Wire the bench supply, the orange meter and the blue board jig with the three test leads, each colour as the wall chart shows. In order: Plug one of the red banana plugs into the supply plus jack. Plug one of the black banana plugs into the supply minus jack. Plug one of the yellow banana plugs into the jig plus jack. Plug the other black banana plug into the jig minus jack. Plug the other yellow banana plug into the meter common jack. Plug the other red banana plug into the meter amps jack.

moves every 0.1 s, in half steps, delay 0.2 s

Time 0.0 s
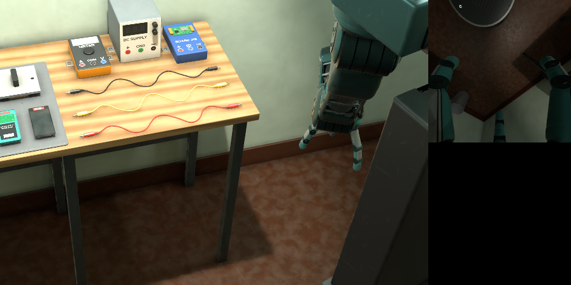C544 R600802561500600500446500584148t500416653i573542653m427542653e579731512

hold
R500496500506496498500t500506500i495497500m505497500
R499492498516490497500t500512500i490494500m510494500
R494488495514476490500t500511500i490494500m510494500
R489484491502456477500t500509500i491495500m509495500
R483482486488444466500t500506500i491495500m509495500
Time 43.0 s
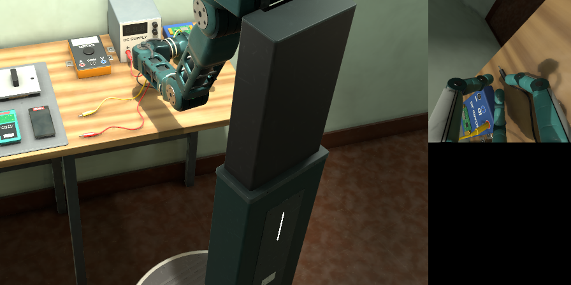C544 R516815657559566546448575460024t500479651i518510651m483510651e502770568

hold
R510512505
R519530515t500501500m501499500
R525534520t500502500i498499500m503498499
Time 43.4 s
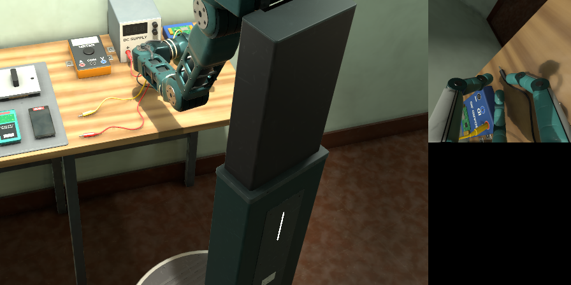C544 R516815657560566546448575460028t500478652i519511652m481511653e503770568

R523528520t500507498i492495497m509495496
R516522512t500503500i498499500m503498500
R506516505t500502499i498499499m502499499
Rt500510496i488493494m512493494
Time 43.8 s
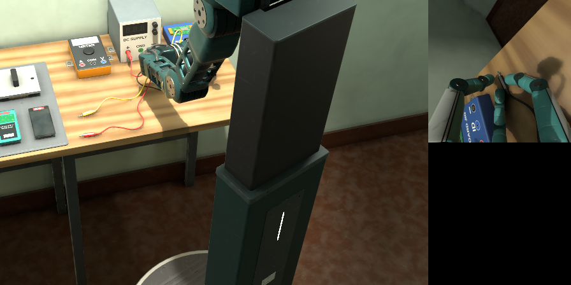C544 R521822661560566546448575460018t500482652i515509651m486508651e502768573

R500508500t500519490i479488487m521488486
Rt500517491i479488486m521488486
Rt500507496i483490489m518490489
Rt500499501i486492492m514492492
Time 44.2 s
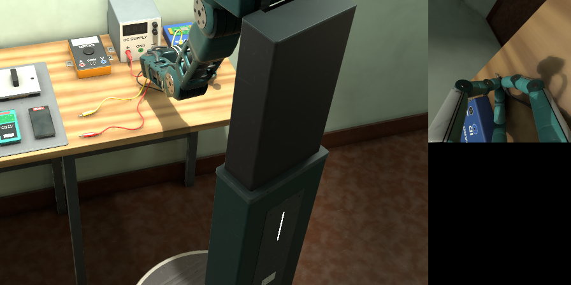C544 R522823661560565546448576460003t500496645i511506649m490506649e502767575

Rt500508495i475486481m525486481
Rt500511492i473484478m527484477
hold
Rt500509494m527485478
hold
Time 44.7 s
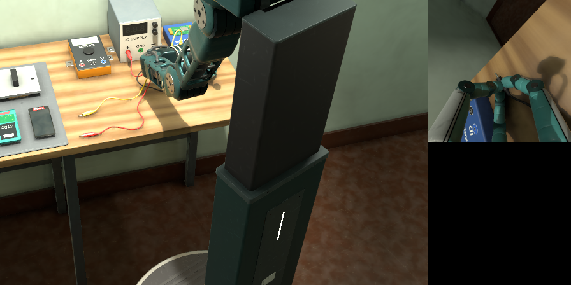C544 R522823662560565546448576460000t500499644i511506649m491505649e502767575

hold
R502484499499502504500t500508494
R502466501498504513500
R502460506496512530500
R501466510493520548500
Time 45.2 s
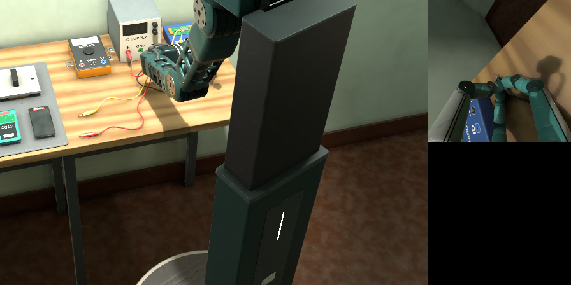C544 R522821662558567545446574460000t500499644i510506649m491505649e503768574

R498472515493522554500
R495476520492522557500
R494478523492522559500
R493476527492522557500
